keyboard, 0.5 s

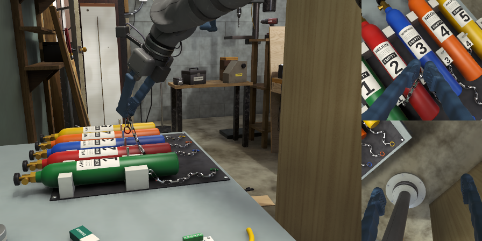R 92 -54 1095, 0 100 0, 24 0 97, 124. L -132 149 767, -48 82 30, 53 0 85, 6. Camera 1089, 0 23 97, 100 2 0

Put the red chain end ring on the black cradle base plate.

L> d27 f2 s4 e3
